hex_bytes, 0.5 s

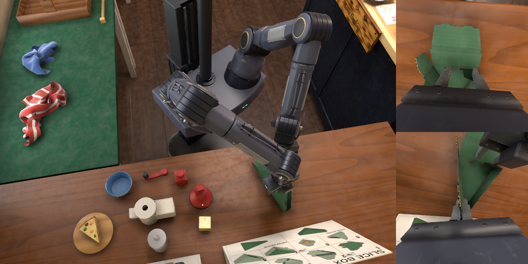R 250 998 348, 9 99 5, 89 -10 45, 3. L 289 1076 478, 3 98 -21, 99 0 14, 51. Base. Camera 1116, -3 86 50, 100 3 0

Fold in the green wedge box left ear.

800800800800800800FFF6D27A280C8008008008A6800800800
